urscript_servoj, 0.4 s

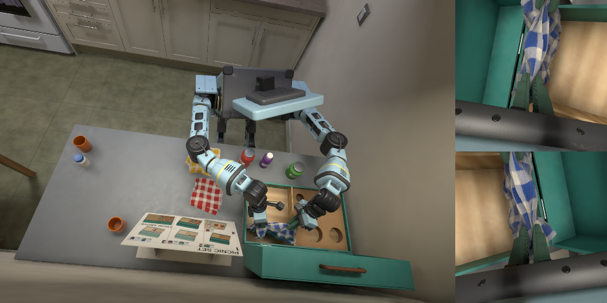R joints 138 10 -78 58 -95 74 -38, 728 -12 163, 44 33 -84, 90 -13 42, 8. L joints 144 20 -94 52 -67 70 -71, 742 105 163, 33 -44 -84, -90 13 -42, 7. Torso joints 227. Base. Camera 837 -299 1111, -42 15 -90, 6 99 13
servoj([2.4099, 0.1782, -1.3701, 1.0121, -1.6606, 1.2992, -0.6622]) # right
rq_move(237) # right
servoj([2.5212, 0.3428, -1.6434, 0.9097, -1.1651, 1.2163, -1.2436]) # left
rq_move(239) # left
set_torso([0.227])
set_base([0.000, 0.000, 0.0000])

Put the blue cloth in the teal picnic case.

servoj([2.3623, 0.2143, -1.3941, 1.0954, -1.7038, 1.2485, -0.6184]) # right
rq_move(243) # right
servoj([2.4789, 0.3860, -1.6562, 1.0008, -1.1999, 1.1420, -1.2171]) # left
rq_move(244) # left
set_base([0.000, 0.000, -0.0001])
